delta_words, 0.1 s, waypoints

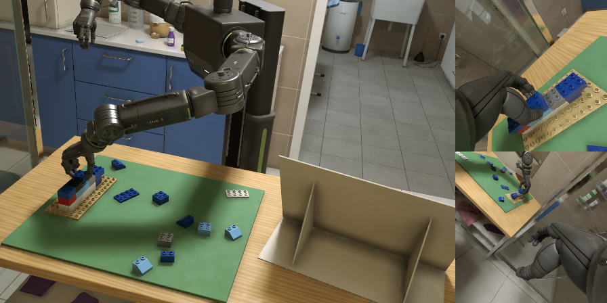R -443 475 1602, 0 100 0, -12 0 -99, 53, tips 13 6 104, 20 72 106, 6 72 105, -8 34 55, -18 33 50. L -329 661 1045, 0 100 1, 96 0 -27, 26, tips 13 -19 104, 20 -57 105, 5 -57 105, -8 -36 47, -18 -35 43. Base. Camera 742, 4 47 88, 100 -9 0

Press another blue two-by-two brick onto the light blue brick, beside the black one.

R right 0 ccw 1 close 1t500500500i501500500m500501500r500500500l500500499 L left 1 down 2 near 2 tipaway 0 close 14t502476492i498513496m499512495r500501501l500500500 B500500499
